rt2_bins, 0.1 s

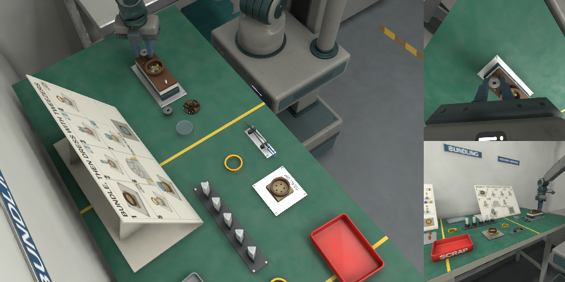R 433 -56 70, 0 0 -100, -78 63 0, 25. Camera 697 757 980, -25 -44 -86, -83 56 -5

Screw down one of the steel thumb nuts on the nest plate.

0 128 128 128 129 127 83 211
